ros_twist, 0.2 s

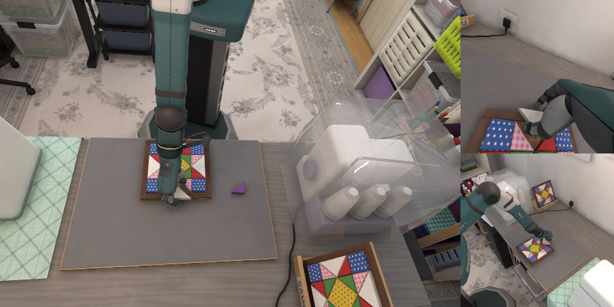R 622 163 46, -8 23 -97, 99 -10 -11, 21, tips 15 21 124, 16 72 126, 7 44 74. Base. Camera 937 280 782, -56 -1 -83, -23 96 14

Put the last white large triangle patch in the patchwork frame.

twist: {linear: {x: -0.037, y: -0.008, z: 0.003}, angular: {x: -0.05, y: 0.11, z: 0.00}}
gripper: {position: 0.022}
thumb: {thumb_x: 0.000, thumb_y: 0.000, thumb_z: 0.000}
index: {index_x: 0.000, index_y: 0.000, index_z: 0.000}
middle: {middle_x: 0.000, middle_y: 0.000, middle_z: 0.000}
cmd_vel: {linear: {x: 0.000, y: 0.000}, angular: {z: 0.00}}
